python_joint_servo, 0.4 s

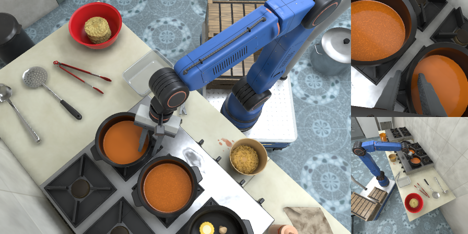R joints 56 -9 107 12 55 132, 631 -514 902, 40 -27 -88, -25 -95 17, 35. Camera 858 -416 1832, -35 -1 -94, -2 100 0
arm.servo_j([0.974, -0.151, 1.871, 0.218, 0.964, 2.304])
arm.gripper.move(0.035)

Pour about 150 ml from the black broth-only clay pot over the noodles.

arm.servo_j([0.974, -0.150, 1.869, 0.217, 0.967, 2.305])
arm.gripper.move(0.000)
